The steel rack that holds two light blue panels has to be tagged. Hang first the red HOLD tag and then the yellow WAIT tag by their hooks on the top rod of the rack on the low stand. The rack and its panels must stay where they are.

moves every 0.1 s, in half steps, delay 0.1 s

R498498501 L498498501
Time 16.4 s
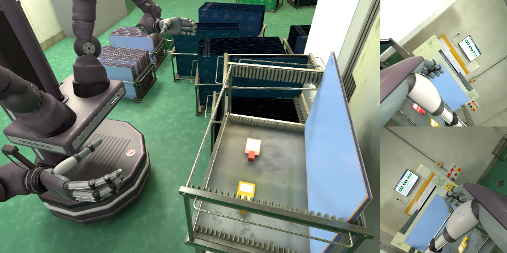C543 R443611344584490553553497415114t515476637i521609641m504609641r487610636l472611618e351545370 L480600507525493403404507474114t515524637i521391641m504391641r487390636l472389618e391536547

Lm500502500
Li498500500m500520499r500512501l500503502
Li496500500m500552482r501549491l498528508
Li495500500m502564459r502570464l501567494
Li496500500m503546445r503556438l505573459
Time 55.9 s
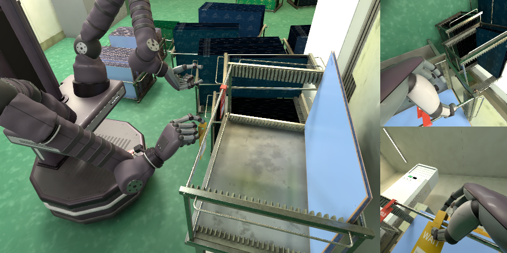C543 R499632389584524549520403514026t516512640i515567640m507538566r491536558l477536552e390575355 L500636474599501513502401490034t515493640i516423641m507465579r491468570l478469563e433550526

R514498497
R514498497
R512500498
R508504499
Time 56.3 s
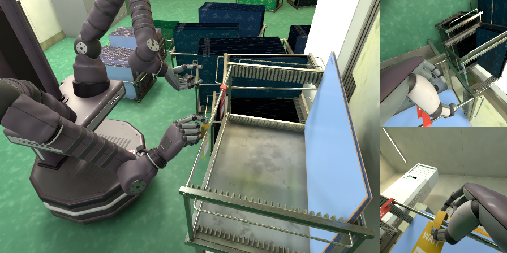C543 R501632388584524549520403514026t516512640i515567640m507538566r491536558l477536552e391576356 L500636474599501513502401490034t515493640i516423641m507465579r491468570l478469563e433550526

R504508499
R502510499
R500512500
R500512500
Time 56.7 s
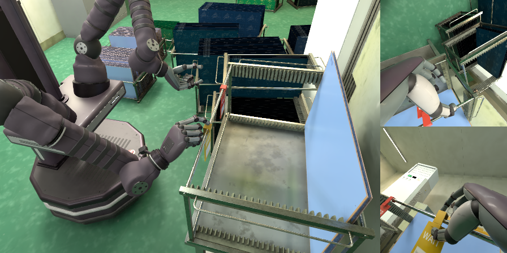C543 R502633388584524549520403514026t516512640i515567640m507538566r491536558l477536552e392577355 L500636474599501513502401490034t515493640i516423641m507465579r491468570l478469563e433550526

R498512501
hold
hold
hold
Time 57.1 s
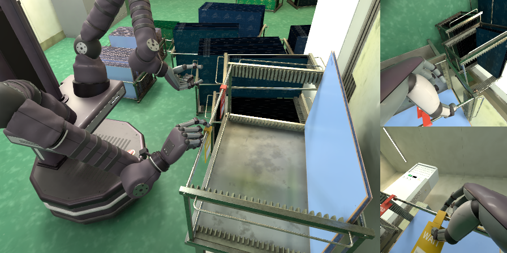C543 R502636388584524549520403514026t516512640i515567640m507538566r491536558l477536552e393578355 L500636474599501513502401490034t515493640i516423641m507465579r491468570l478469563e433550526

hold
Rt500505500i501496499
Rt500499500i500499500
Rt500498500i500502500
Rt500496500i500504500
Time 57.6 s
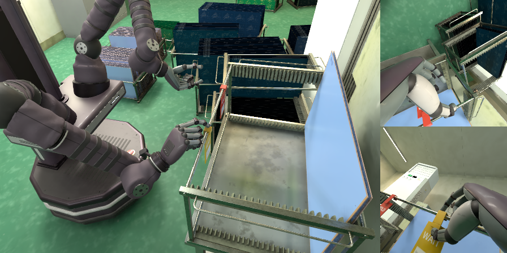C543 R502636388584524549520403514028t516510640i515568640m507538566r491536558l477536552e393578355 L500636474599501513502401490034t515493640i516423641m507465579r491468570l478469563e433550526

Ri500504500
Ri500505500m500499501r500499501l500499501
Rt500501500i500504500m500499506r500498506l501498505
Rt499502500m500499507r500498506
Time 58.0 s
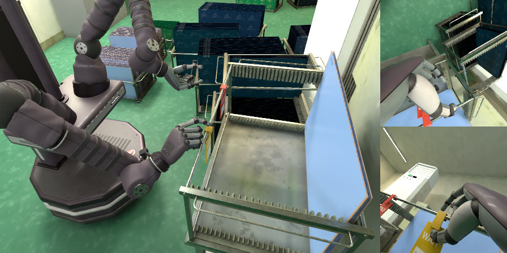C543 R502636388584524549520403514033t516507640i515574640m507537568r491535560l477534554e393578355 L500636474599501513502401490034t515493640i516423641m507465579r491468570l478469563e433550526

R494498502m500499507r500499507l500499506
R487498505m500499507r500499506l500498505
R469498510m500499506r500499505l500498504
R449498513
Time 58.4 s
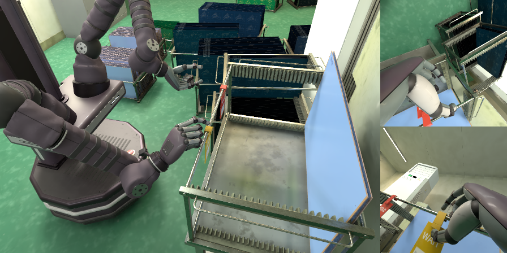C543 R501636388584524549520403514031t515509640i515575640m507535578r491533569l478532561e392577355 L500636474599501513502401490034t515493640i516423641m507465579r491468570l478469563e433550526

R424498519l500500501
R399494522m500500501l500500501
R386494521
R385492519
